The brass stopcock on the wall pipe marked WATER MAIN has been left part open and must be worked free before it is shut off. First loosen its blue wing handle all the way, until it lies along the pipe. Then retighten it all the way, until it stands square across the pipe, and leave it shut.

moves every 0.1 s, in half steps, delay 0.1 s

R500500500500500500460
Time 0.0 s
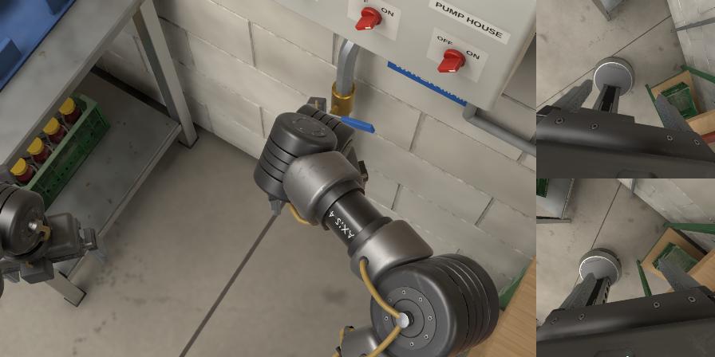C569 R508779345500600500598500521110e536698288 L420758316500600500598500521110e371683262

R497500503504502506460
R494504511513504517460
R491506520523504530460
R488508528532506541466
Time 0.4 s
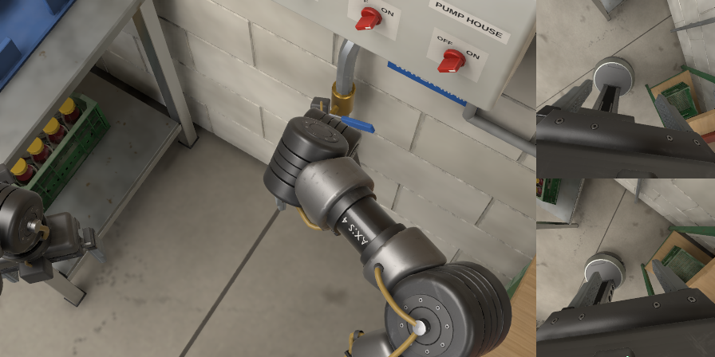C569 R507779346492600506598506520081e540701286 L420758316500600500598500521110e371683262

R486508533536508547500
R485506537538508548500
R481502540541506545500
R480500544544508543500
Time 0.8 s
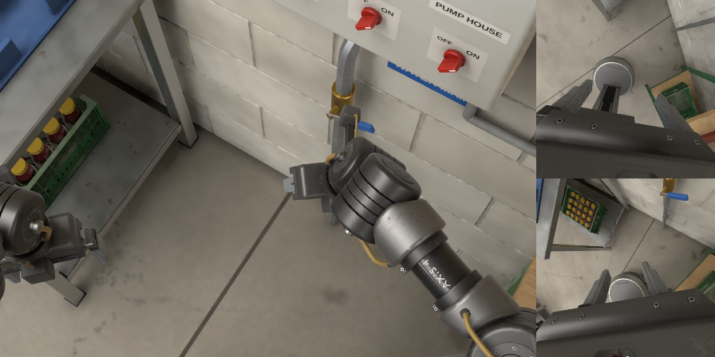C569 R504780353463587532593532520055e560721278 L420758316500600500598500521110e371683262

R477496547544508543500
R477494551545510542500
R475490559546512538500
R469488568548514537500
